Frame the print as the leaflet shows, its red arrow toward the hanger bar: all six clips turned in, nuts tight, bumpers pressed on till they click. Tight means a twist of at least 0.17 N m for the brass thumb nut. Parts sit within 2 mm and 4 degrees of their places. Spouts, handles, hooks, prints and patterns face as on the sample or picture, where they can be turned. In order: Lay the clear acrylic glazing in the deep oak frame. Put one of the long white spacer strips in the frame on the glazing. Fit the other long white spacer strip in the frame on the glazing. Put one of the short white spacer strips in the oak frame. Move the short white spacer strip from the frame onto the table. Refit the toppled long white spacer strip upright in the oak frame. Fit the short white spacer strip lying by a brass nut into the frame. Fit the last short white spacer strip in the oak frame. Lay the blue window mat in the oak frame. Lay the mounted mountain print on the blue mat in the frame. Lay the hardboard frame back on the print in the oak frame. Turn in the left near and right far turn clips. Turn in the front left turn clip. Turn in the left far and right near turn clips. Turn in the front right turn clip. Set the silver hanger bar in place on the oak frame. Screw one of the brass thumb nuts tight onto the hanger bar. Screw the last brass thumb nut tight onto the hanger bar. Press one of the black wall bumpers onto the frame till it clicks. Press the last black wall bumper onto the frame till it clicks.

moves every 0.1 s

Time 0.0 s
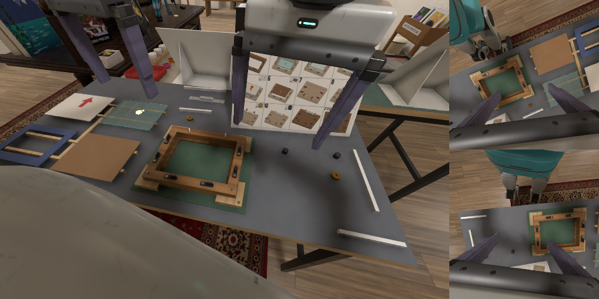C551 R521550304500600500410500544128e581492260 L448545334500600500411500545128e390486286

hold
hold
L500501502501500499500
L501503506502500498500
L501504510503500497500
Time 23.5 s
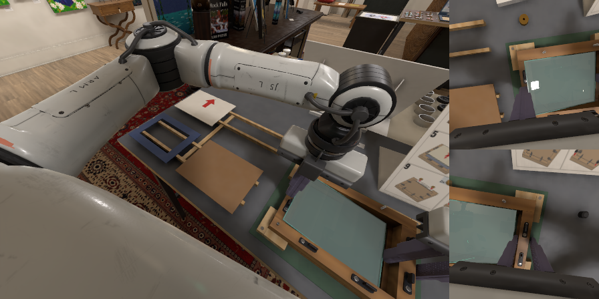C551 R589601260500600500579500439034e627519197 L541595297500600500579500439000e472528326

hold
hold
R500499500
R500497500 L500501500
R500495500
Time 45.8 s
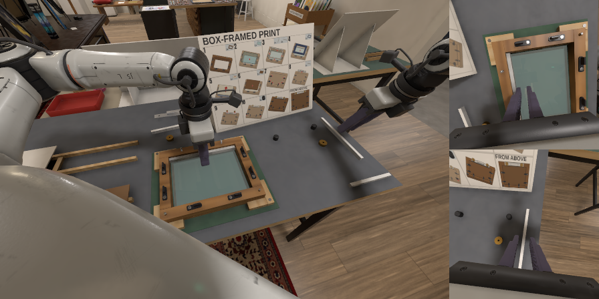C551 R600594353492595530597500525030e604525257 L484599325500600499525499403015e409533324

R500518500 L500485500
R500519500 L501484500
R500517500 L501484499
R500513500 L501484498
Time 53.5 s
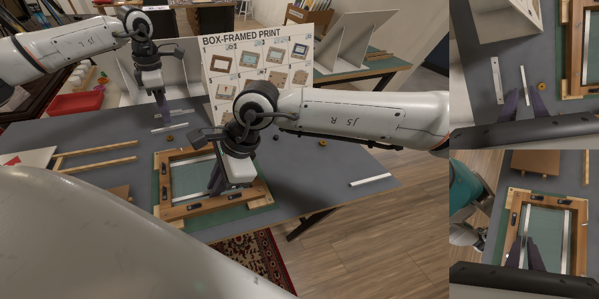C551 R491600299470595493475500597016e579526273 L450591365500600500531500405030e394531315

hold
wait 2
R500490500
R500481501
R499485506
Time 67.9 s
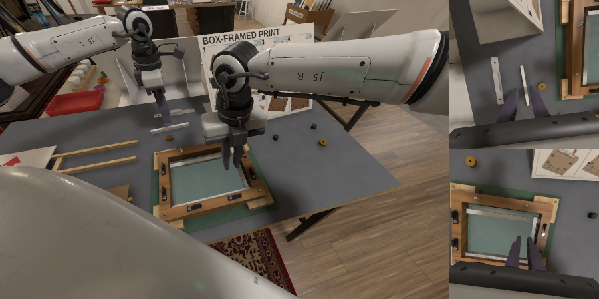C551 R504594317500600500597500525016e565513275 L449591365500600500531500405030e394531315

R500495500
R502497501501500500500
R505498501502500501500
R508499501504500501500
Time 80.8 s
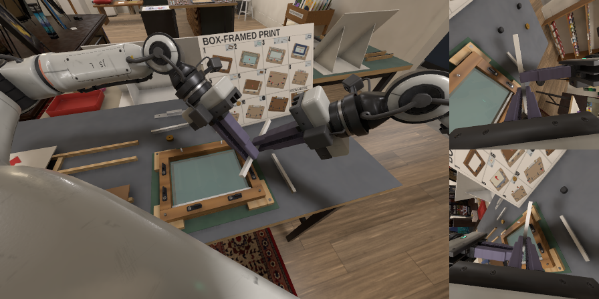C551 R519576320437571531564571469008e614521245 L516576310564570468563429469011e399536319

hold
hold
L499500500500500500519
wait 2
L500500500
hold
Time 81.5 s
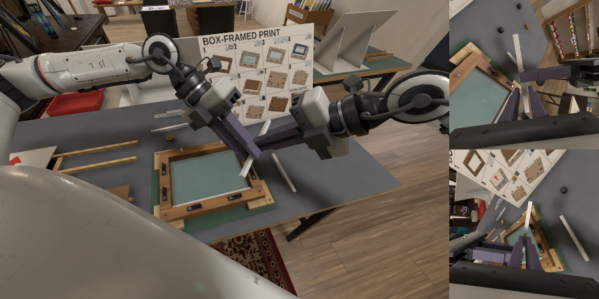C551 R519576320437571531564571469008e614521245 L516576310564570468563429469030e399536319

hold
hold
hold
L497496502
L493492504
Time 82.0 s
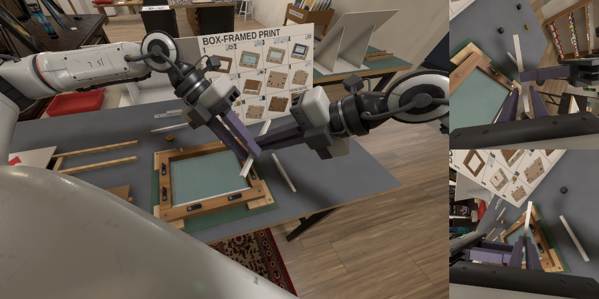C551 R519576320437571531564571469008e614521245 L515574311564570468563429469030e399536318

R500500500499500500500 L487487506
R500500500499500498500 L484483507500500501500
R499500500497500494500 L483484508501500503500
R500500500495500491500 L484487508503500506500
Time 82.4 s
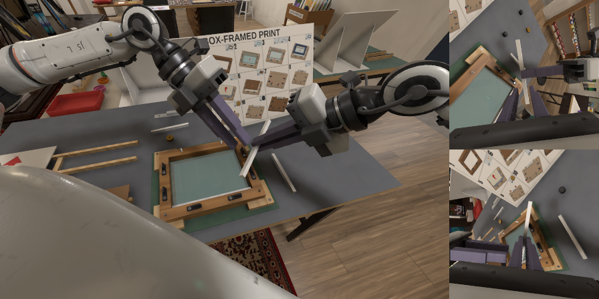C551 R519576320441576529568566467008e612519247 L508568314561573470565431468030e395534316

R500500500494500488500 L485493507504500509500
R500500500494501486500 L486497507506501512500
R500500500494501486500 L486498507507501513500e511485507
R500500500494500487500 L486498507506500513500
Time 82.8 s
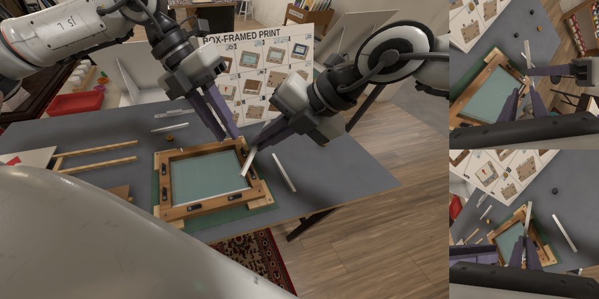C551 R519576320458588521579547461008e603509253 L501566317547585477576447462030e398529318

R500499500495500490500 L486499507506500514500
R500499500497500493500 L486499507507500514500
L487498506507500513500
R500500500500500499500 L487498506506500512500
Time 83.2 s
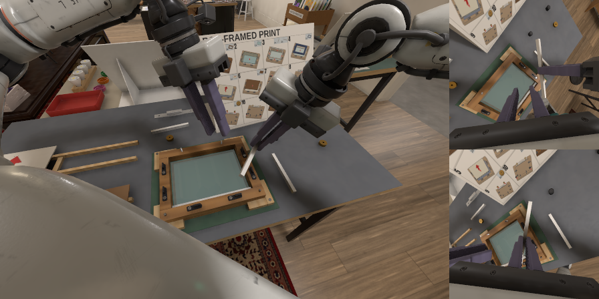C551 R519576320466592517583538459008e597505257 L495565320529595486585468458030e404524321

L490499505504500510500
L493500503503500507500
hold
L499500500
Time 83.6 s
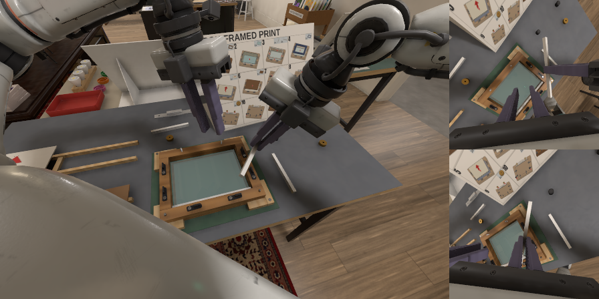C551 R519576320466592517583538459008e596505257 L493565322521597490587477457030e407521322

hold
hold
B500500501
B500500510
B500500526
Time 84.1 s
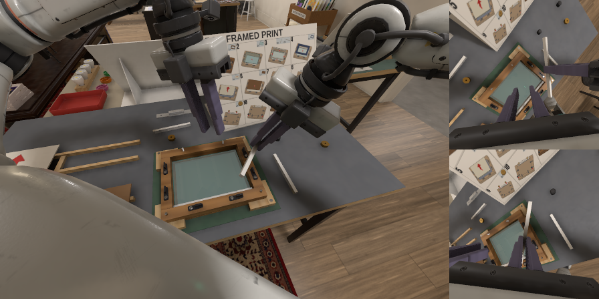C551 R519576320466592518583538459008e597505256 L493565322521597489587477457030e408521323

L499500500 B500500543
R498500500 B500500555
L499500500 B500500560
B500500559
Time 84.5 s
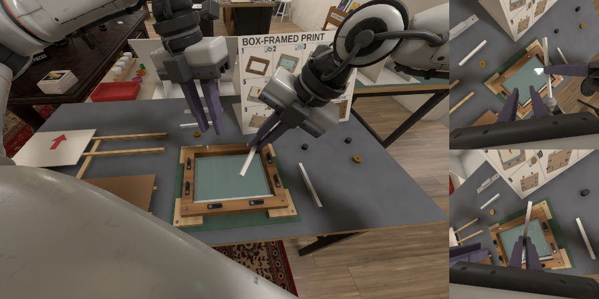C551 R519576320466592517583538459008e597505255 L492565322521597489587476457030e409521324

B500500552
B500500538
B500500521
hold
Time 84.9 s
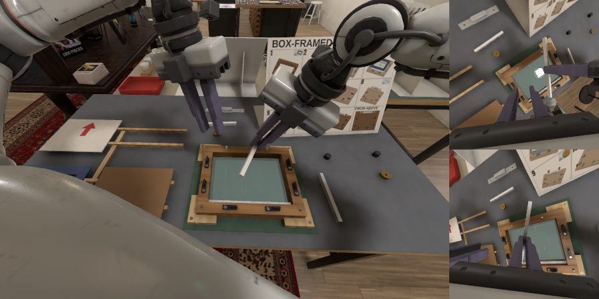C551 R519576320466592517583538459008e596505257 L493565322521597489587476457030e407521322

R502500500 L501500500
R501500500 L501500500
hold
hold
hold
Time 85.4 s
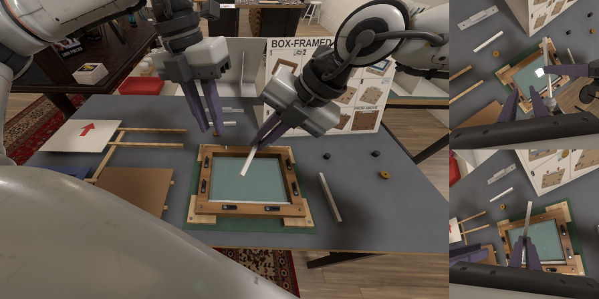C551 R519576320466592517583538459008e597505257 L493565322521597489587476457030e407521322

hold
R499502500499506498500 L500504509501506501500
R498505500497513495500 L500509521502514502500
R497509500494522492500 L500516536503522504500
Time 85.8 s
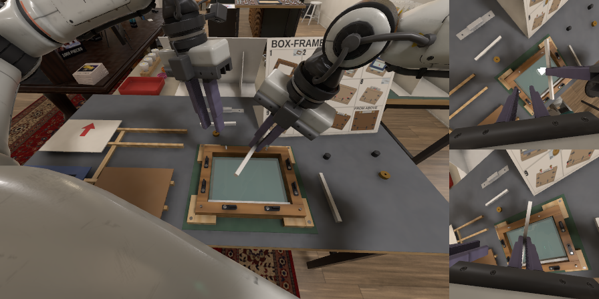C551 R518577320473595518578532447008e594502258 L493568328517598488580479444030e409522323

R496512500492529490500 L501521547504529505500
R496513500490532490500 L501523552506533505500
R496513499488533491500 L500524554507535504500
R496514499488532493500 L500524555508535503500
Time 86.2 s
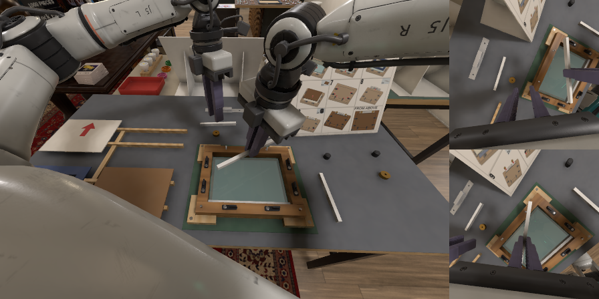C551 R516583319495599510546511412008e577496264 L493578351505599490544489411030e421526328

R496514499489528495500 L500524554508534503500
R497513499492519497500 L501522547508529502500e520503505
R499513499496510498500 L501521537507523501500e511503502
R499510500499504500500 L500517522505514500500
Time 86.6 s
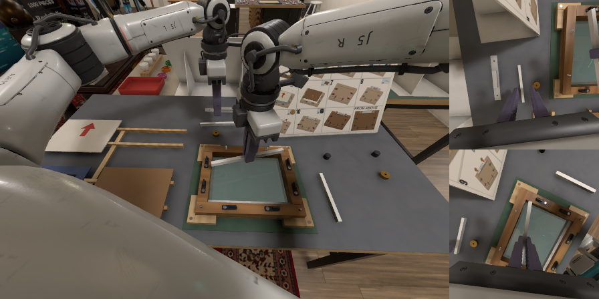C551 R515589319501600500522500403008e567499269 L493588369500600499505499400030e430528331

R500506500 L500515509
L501511503501501499500
L500506501
L500502500
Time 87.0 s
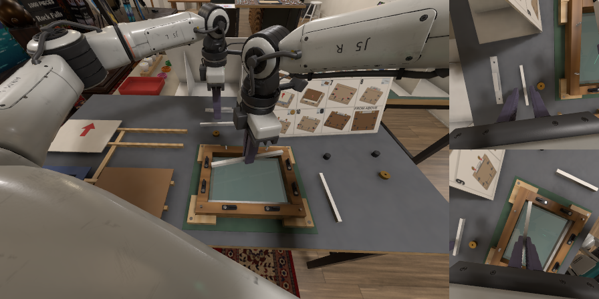C551 R515590319500600500522500402008e567500269 L493592370500600500503500400030e430530331

hold
hold
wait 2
R500502500
R500505500
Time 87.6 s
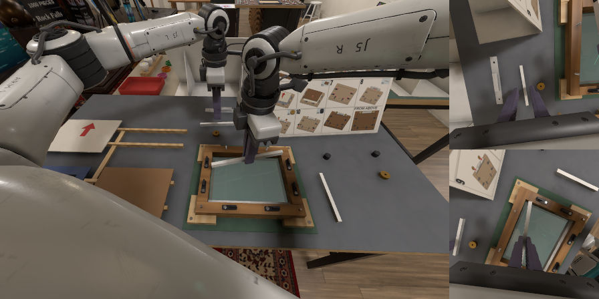C551 R515591319500600500522501403008e567500269 L493592370500600500503500400030e430530331

R500510500
R500513500
R500514501500502500500
R500513503500504500500
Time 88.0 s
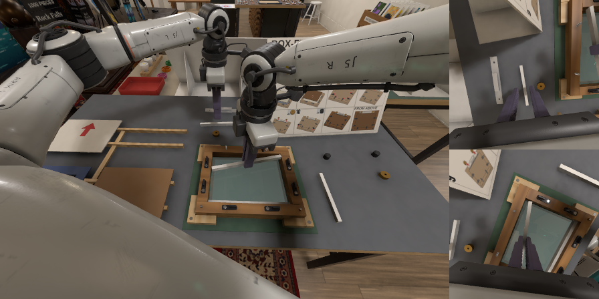C551 R515596320500600500520500402008e567503271 L493592370500600500503500400030e430530331

R500510506500509500500
R500508508500513500500
R500506509500514500500
R500505508500512500500
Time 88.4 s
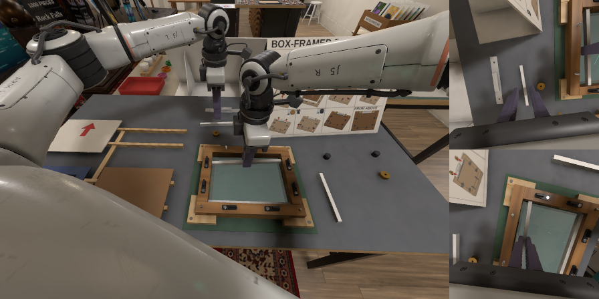C551 R515600323500600500502500400008e564505272 L493592370500600500503500400030e430530331

R500504505500508500500
R500502502500504500508
R500501500
hold
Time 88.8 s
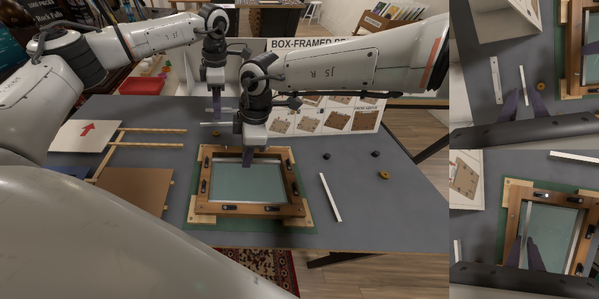C551 R515601324500600500496500400016e563506273 L493592370500600500503500400030e430530331

hold
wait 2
R500494500
R500489500
R500488500
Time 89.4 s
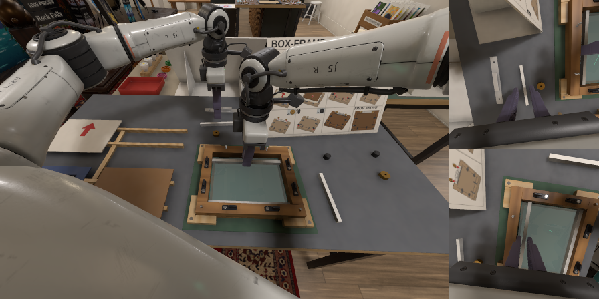C551 R515598324500600500496500400016e564505272 L493592370500600500503500400030e430530331

R500489499
R500493495
R500498489
R499504485
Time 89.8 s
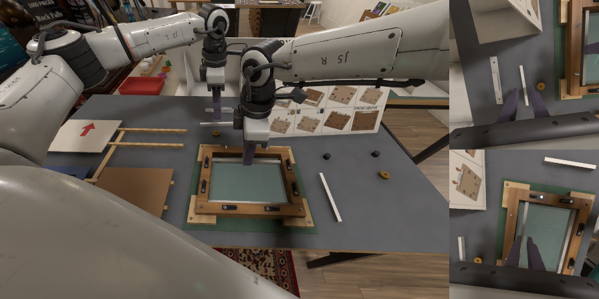C551 R515595321500600500497500400016e565502271 L493592370500600500503500400030e430530331

R499508484
R500511492
R500512501
R500509509
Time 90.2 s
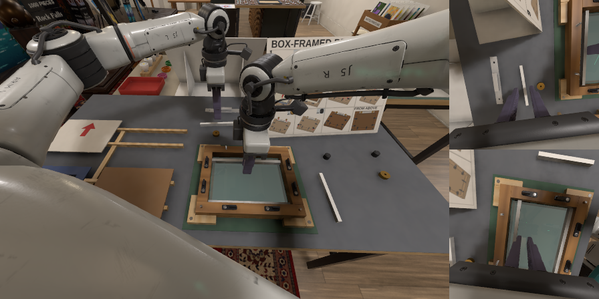C551 R515600318500600500496500400016e566502271 L493592370500600500503500400030e430530331

R501503513
R501501511
R500500507
R500500504
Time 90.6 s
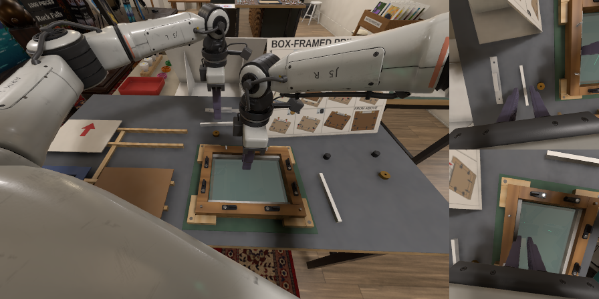C551 R515601322500600500497500400016e564505272 L493592370500600500503500400030e430530331

R500500502
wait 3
R500498501 L499500500
R500496500
R500493500 L499500499
